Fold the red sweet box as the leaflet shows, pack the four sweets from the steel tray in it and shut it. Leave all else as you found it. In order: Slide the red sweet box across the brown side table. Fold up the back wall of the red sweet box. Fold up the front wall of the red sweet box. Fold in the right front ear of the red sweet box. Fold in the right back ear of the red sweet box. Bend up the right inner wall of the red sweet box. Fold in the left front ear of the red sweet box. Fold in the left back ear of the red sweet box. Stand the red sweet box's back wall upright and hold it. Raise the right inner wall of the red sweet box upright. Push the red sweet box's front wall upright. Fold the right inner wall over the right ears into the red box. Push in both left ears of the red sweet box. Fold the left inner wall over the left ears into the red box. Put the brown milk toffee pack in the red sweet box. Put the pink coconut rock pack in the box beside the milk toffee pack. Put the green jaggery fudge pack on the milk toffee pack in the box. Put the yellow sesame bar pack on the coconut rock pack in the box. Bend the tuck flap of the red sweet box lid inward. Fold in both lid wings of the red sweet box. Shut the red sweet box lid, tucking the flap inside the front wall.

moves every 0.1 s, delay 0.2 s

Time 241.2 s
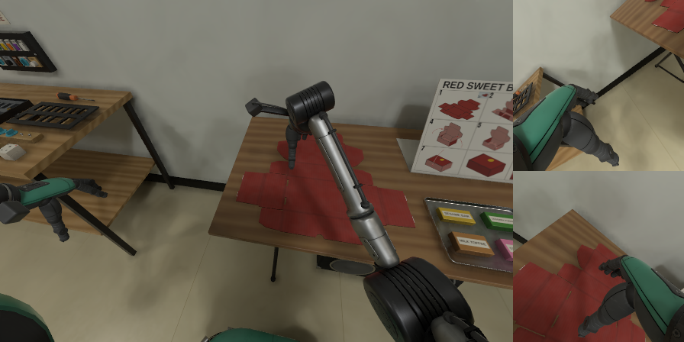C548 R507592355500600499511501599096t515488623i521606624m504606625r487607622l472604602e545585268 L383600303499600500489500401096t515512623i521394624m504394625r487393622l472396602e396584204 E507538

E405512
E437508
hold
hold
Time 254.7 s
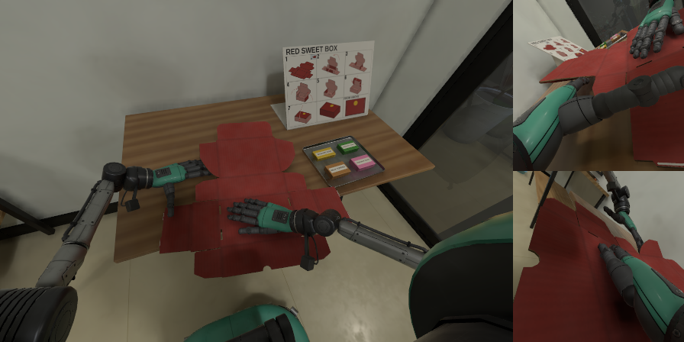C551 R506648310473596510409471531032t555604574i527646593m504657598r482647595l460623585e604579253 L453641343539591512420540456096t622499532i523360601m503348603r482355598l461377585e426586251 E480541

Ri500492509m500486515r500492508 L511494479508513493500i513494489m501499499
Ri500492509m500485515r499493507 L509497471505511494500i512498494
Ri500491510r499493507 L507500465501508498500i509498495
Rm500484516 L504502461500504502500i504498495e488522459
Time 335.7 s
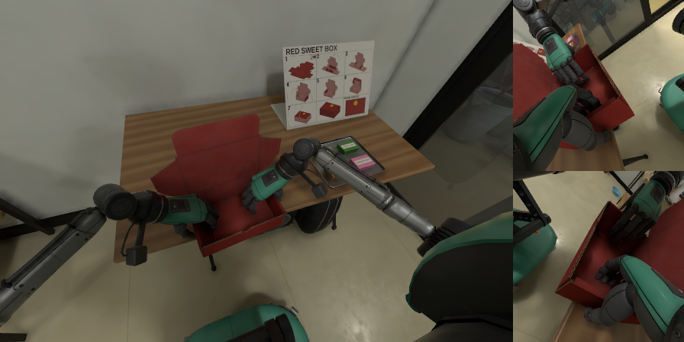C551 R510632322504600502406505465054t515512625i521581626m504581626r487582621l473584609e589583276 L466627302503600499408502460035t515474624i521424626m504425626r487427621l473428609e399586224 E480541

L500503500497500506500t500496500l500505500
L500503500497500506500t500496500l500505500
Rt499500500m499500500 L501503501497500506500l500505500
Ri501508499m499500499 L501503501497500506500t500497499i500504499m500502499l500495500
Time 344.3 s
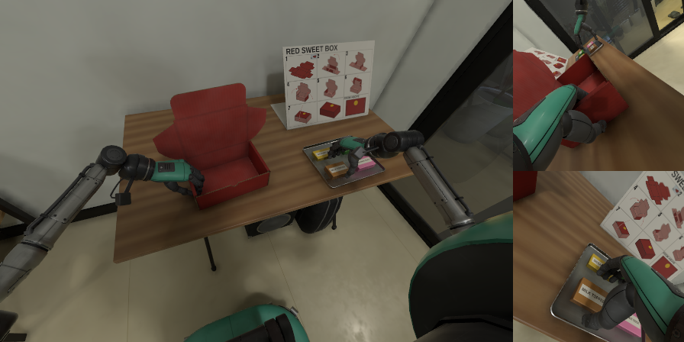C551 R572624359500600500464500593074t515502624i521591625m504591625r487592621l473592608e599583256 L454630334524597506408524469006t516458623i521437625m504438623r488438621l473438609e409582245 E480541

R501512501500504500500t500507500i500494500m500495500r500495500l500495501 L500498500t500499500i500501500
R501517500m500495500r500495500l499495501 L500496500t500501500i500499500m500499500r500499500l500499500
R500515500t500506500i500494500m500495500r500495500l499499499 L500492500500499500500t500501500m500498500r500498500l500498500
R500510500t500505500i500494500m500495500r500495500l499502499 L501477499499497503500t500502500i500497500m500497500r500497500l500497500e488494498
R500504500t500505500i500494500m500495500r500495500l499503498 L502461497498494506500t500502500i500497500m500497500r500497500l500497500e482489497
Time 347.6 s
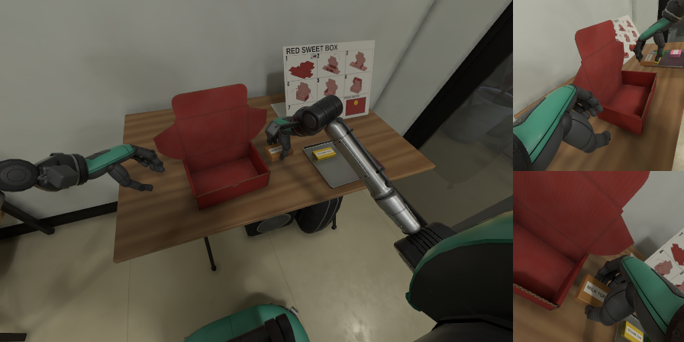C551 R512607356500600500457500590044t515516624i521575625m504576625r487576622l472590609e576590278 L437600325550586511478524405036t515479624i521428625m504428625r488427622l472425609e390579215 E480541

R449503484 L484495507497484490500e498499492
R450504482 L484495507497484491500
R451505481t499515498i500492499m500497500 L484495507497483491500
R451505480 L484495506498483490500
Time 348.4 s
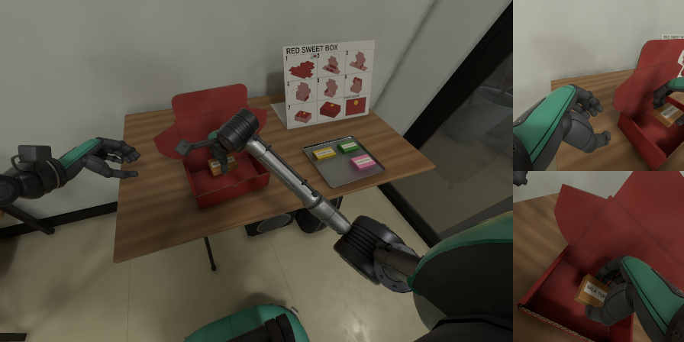C551 R472610342500600500457500590044t515516624i521575625m504576625r487577622l472590609e550594281 L424595331562571532530516406036t515479624i521428625m504428625r488427622l472425609e391581210 E480541

L486495507497483491500
L486495507497483491500
L485495506497483490500
L488496505498487492500
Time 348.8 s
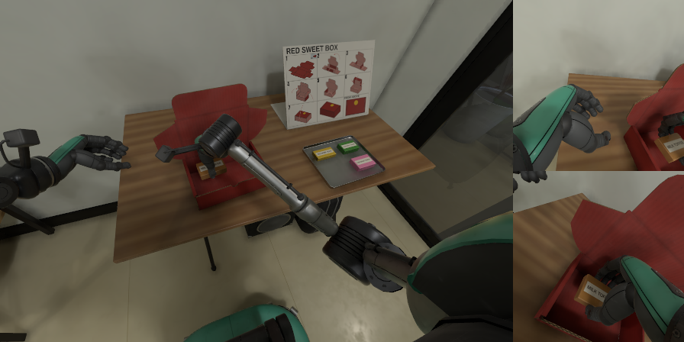C551 R469611341500600500457500590044t515516624i521575625m504576625r487577622l472590609e549594281 L418593335563564543552506415036t515479624i521428625m504428625r488427622l472425609e394584210 E480541

L494497503499493496500
L499499501
hold
hold
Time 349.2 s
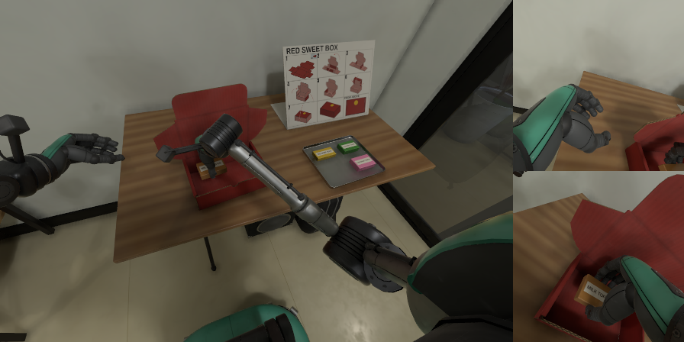C551 R469611341500600500457500590044t515516624i521575625m504576625r487577622l472590609e549594280 L414592336562560552565499424036t515479624i521428625m504428625r488427622l472425609e397587210 E480541

hold
hold
hold
L501499500
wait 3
R499517500500501500500
R497534500
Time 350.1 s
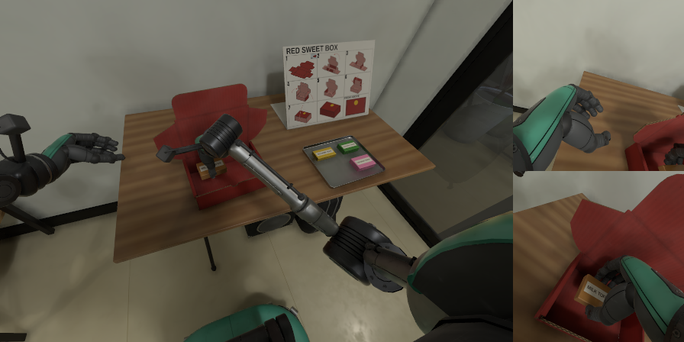C551 R469611341500600500457500590044t515516624i521575625m504576625r487577622l472590609e549594281 L414591337562560552565499424036t515479624i521428625m504428625r488427622l472425609e397587210 E480541

R498545499
R499541500500501500500
R500531500
R500518500
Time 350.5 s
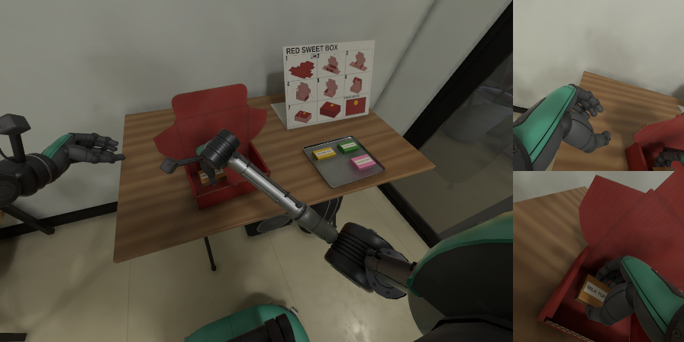C551 R468624341500600500458500591044t515516624i521575625m504576625r487577622l472590609e550596276 L414591337562560551565499424036t515479624i521428625m504428625r488427622l472425609e397587210 E480541

R500508500
hold
hold
hold
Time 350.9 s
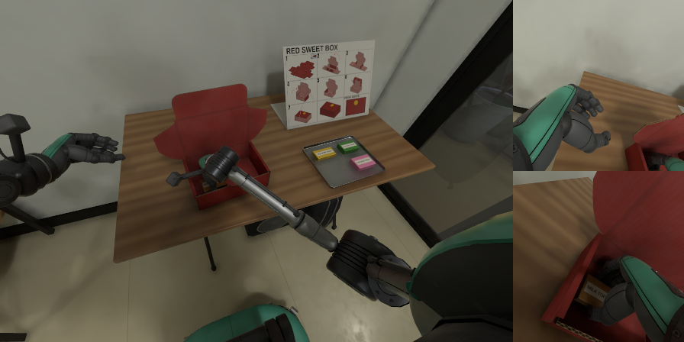C551 R468631341500600500459500591044t515516624i521575625m504576625r487577622l472590609e550597275 L414591337562560552565499424036t515479624i521428625m504428625r488427622l472425609e397587211 E480541

R500500500
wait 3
Rt501512498i499493499r501498500
Rt500505500i500497500m500499500r500499500
Rt500499500i500501500m500501500r500501500
Rt500499500l500501500
Rt500499500i500502500m500502500r500502500l500502499
Rt500498500i500502500m500503500r500503500l500503499
Rt500496500i500505500m500505500r500505500l500505498
Rt500490500i500510500m500509500r500510500l499510496
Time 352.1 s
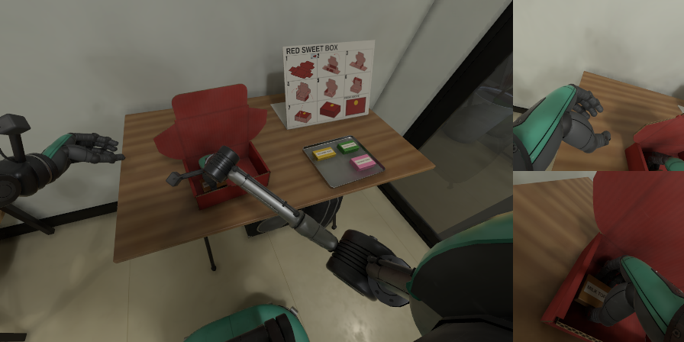C551 R468631341500600500459500591049t515514625i521578626m504579625r488579622l473590609e550597275 L414591337562560552565499424036t515479624i521428625m504428625r488427622l472425609e397587210 E480541

Rt500489500i500512500m500511500r500512500l499510495
Rr500509500l499507497
Rl500502499
hold
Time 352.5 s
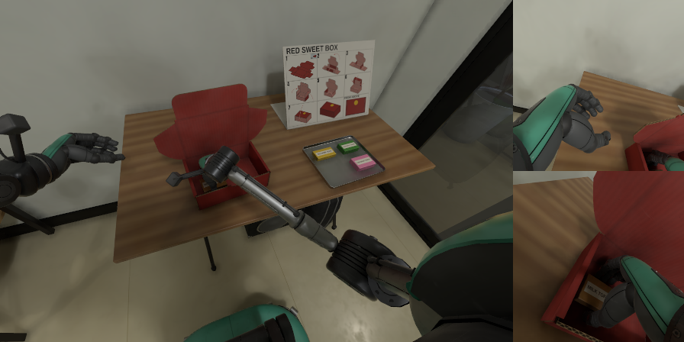C551 R468631341500600500459500591071t515503625i521590626m504590626r487591622l472599605e550597275 L414591337562560552565499424036t515479624i521428625m504428625r488427622l472425609e397587210 E480541

R500498500l500498501
R500483500l500497501
R501463500l500496502
R504451501l500497501
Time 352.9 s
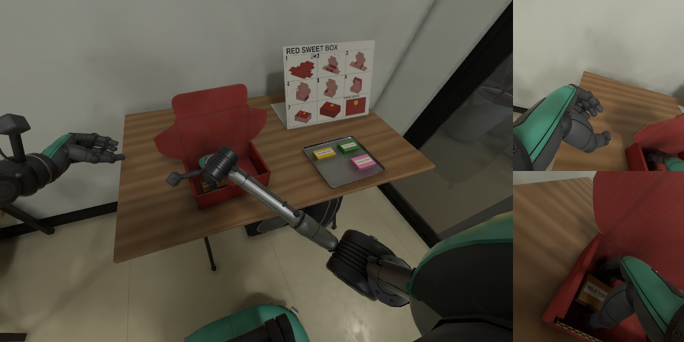C551 R468629341500600500459500591074t515502625i521591626m504591625r487592622l472598606e550597275 L414591337562560551565499424036t515479624i521428625m504428625r488427622l472425609e397587210 E480541

R509453502499501499500l500497502
R523466508496503499500
R539480515494506498500l500498501
R549489520493507497500
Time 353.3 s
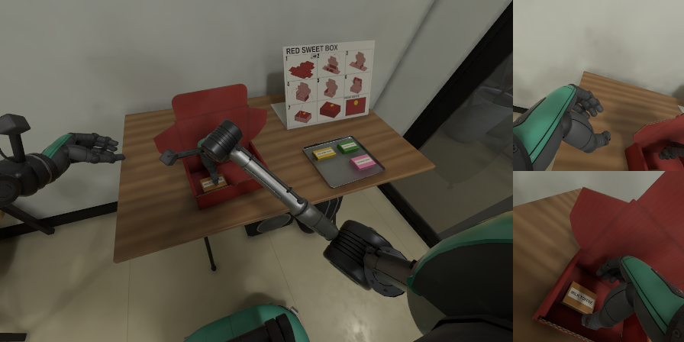C551 R472611342500600498460502592074t515502625i521591626m504591625r487592622l472594607e550594280 L414591337562560552565499424036t515479624i521428625m504428625r488427622l472425609e397587211 E480541

R551490520493507497500
R551492519492507499500
R551494519492505501500
R552498518491503503500
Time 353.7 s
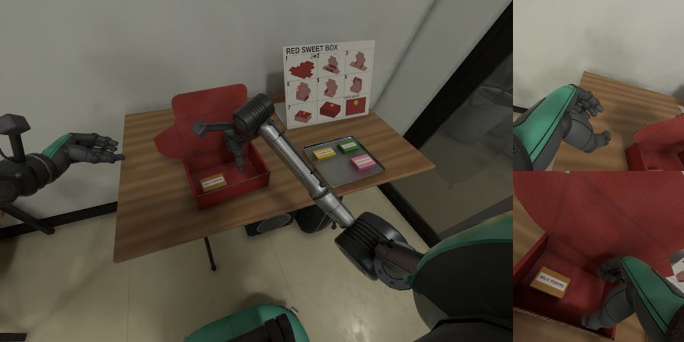C551 R492607350502599488470512595074t515502625i521591626m504591625r487592622l472593608e557592283 L414591337562560552565499424036t515479624i521428625m504428625r488427622l472425609e397587210 E480541

R553500518491502504500
R553500518491502505500
R553500518491502505500
R553501514495501503500
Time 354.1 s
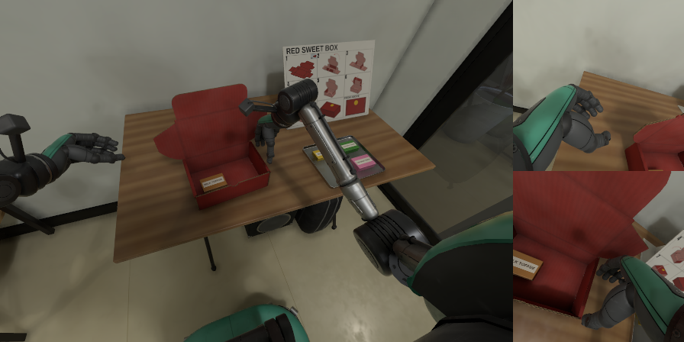C551 R513607357496597475472523593074t515502625i521591626m504591625r487592622l472593608e566590283 L414591337562560552565499424036t515479624i521428625m504428625r488427622l472425609e397587210 E480541

R554502510501500501500
R554503507505499499500
R554503506506498499500
R553504505507498499500
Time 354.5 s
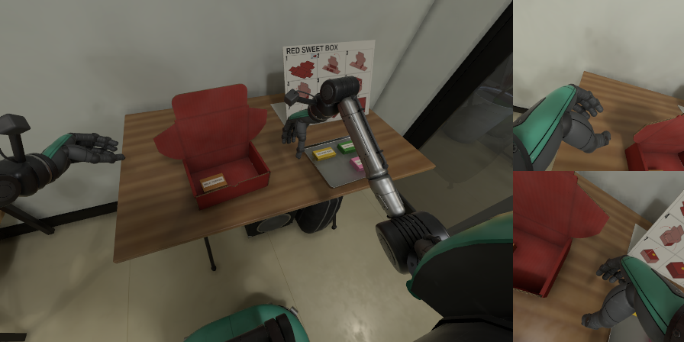C551 R535607361494596474472524593074t515502625i521591626m504591625r487592622l472593608e576588281 L414591337562560551565499424036t515479624i521428625m504428625r488427622l472425609e397587210 E480541

R553504505507498498500
R554504506507498498500
R554503506506498498500
R554504506506499499500
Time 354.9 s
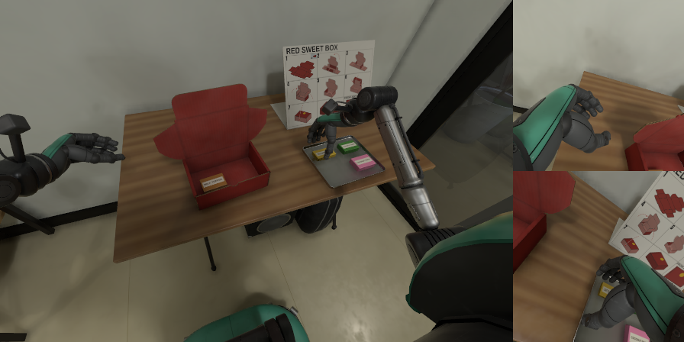C551 R557609364496598483469515594074t515502625i521591626m504591625r487592622l472593608e586586274 L414591337562560552565499424036t515479624i521428625m504428625r488427622l472425609e397587210 E480541

R553504506507499499500
R554504506507498498500
R553504505507498498500
R553504505506498498500
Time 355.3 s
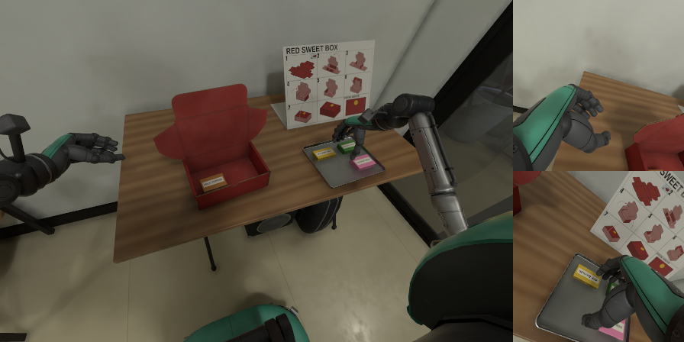C551 R579611367498600492467507594074t515502625i521591626m504591625r487592622l472593608e592584269 L414591337562560552565499424036t515479624i521428625m504428625r488427622l472425609e397587210 E480541

R551506505506499498500
R535521504504499499500
R515538502
R502535500
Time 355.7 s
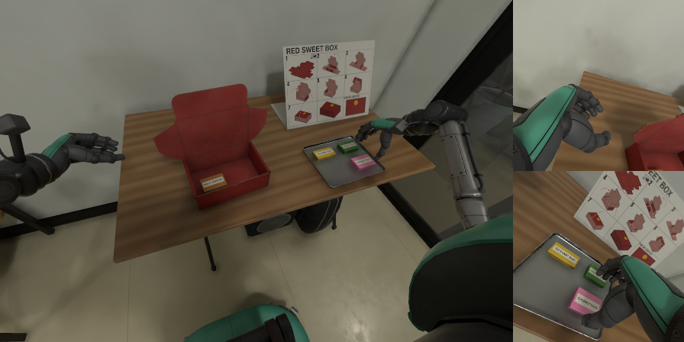C551 R598615369500600499465500594074t515502625i521591626m504591625r487592622l472593608e596582267 L414591337562560552565499424036t515479624i521428625m504428625r488427622l472425609e397587210 E480541

R499517500
R499503500501500499500
hold
hold
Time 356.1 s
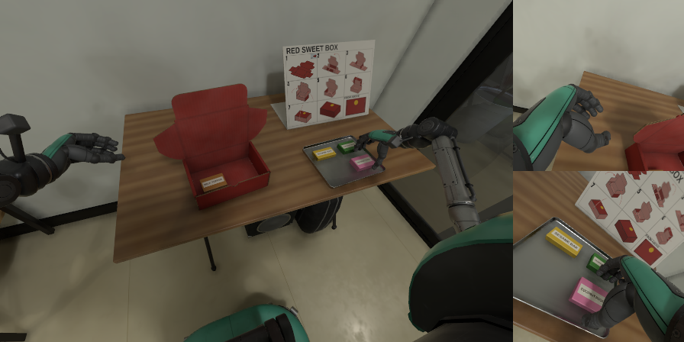C551 R599624369500600500465500594074t515502625i521591626m504591625r487592622l472593608e594584267 L414591337562560551565499424036t515479624i521428625m504428625r488427622l472425609e397587210 E480541

R499505500t500503500i500496500m500496500r500496500l500493501
R499512500t500504500m500495500l500492501
R499517500i500496500r500495500l500493501
R500516500t500504500i500496500m500495500r500495500l500494500
